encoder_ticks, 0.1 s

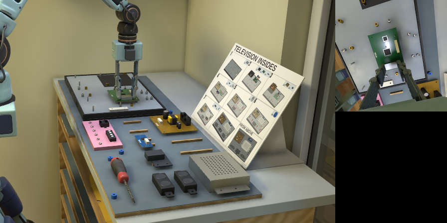R joints -38 35 -19 100 15 47 -78, 490 200 74, -1 0 -100, 100 -1 -1, 39. Torso joints 397. Base. Camera 53 -1458 644, 32 88 -35, 95 -32 4
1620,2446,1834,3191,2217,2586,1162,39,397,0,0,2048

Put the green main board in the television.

1620,2447,1835,3191,2218,2585,1162,49,397,0,0,2048
